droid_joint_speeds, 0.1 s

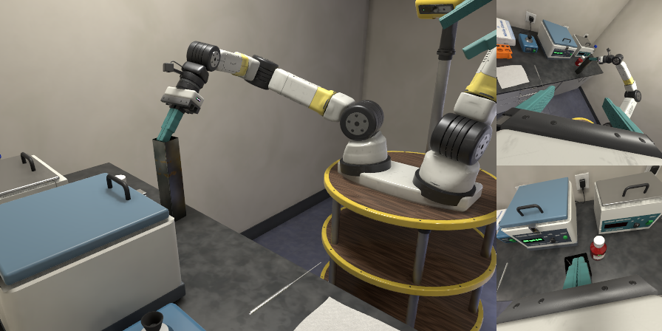R joints 74 61 102 92 100 -64 16, 705 -384 240, 65 8 -76, 13 -99 1, 0. L joints -3 -24 -27 101 37 90 127, 368 206 496, 42 -72 -55, -62 -67 41, 110. Camera 1225 508 556, -63 -68 -37, -72 69 -3

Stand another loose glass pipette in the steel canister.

[0.00, 0.00, 0.00, 0.00, 0.00, 0.00, 0.00, 0.92, 0.00, 0.00, 0.00, 0.00, 0.00, 0.00, 0.00, 0.00]
